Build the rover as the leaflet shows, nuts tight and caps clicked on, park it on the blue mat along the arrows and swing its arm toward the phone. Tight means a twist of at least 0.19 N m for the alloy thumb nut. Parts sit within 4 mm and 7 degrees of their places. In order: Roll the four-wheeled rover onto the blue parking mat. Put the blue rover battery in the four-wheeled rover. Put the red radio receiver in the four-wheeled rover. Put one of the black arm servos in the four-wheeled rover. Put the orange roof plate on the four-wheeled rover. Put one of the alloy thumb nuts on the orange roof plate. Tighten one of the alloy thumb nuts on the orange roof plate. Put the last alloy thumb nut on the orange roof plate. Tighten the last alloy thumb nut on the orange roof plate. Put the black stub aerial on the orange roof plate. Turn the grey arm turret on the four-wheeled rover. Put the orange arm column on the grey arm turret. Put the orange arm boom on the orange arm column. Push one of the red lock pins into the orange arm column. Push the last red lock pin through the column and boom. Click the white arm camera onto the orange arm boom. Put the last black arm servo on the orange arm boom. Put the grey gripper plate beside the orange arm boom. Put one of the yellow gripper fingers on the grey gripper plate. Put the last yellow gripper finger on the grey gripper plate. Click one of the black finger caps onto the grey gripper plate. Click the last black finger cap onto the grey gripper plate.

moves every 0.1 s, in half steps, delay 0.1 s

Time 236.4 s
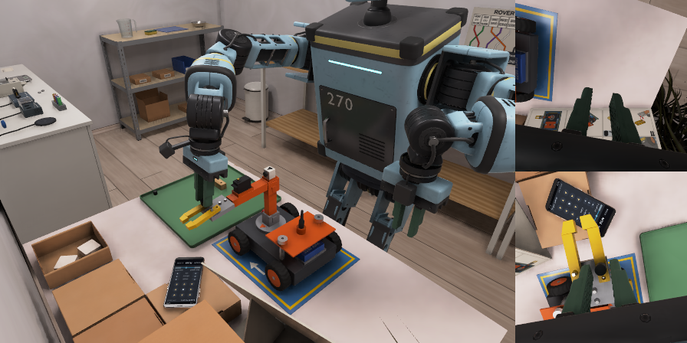C531 R463623422489599492436499577023e479556502 L569620390500600500563500423023e645566381

R491472523500510500500
R480498541502518498507
R462522563502530498500
R448538579502540500500
R440548592502546500500
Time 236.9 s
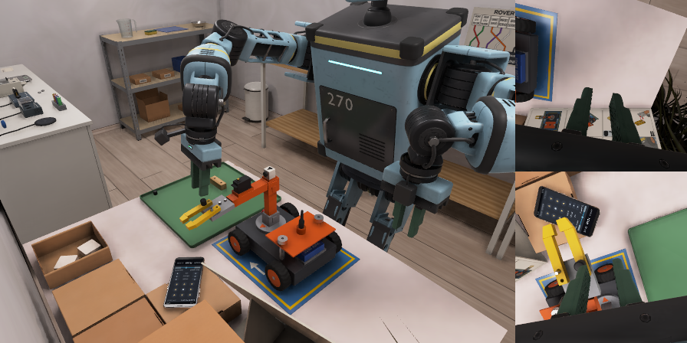C531 R459621430488599494448499585030e474552508 L569620390500600501563501423023e645566381

R439554598502550500500
R437556600504552501500
R437554600504550501500e473510559
R435554599502550502500e470522562
R435554599501550504500e472532567
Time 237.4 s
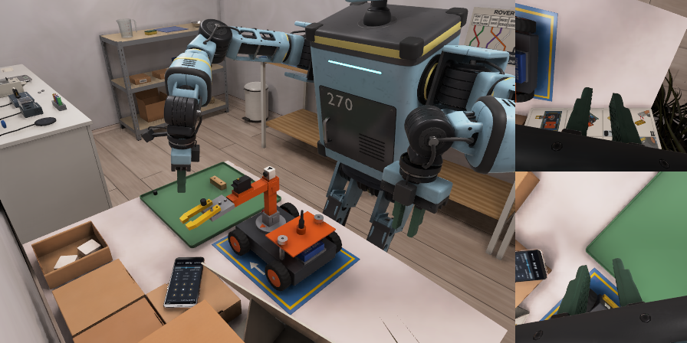C531 R442635456487599502491497600030e464554525 L569620391500600500563501423023e645566381

R437558600503550505500e474540563
R435550597501550506500e481538562
R437556600503550507500e486538556
R437552600501550508500e488538555
R437556600501550508500e490544553
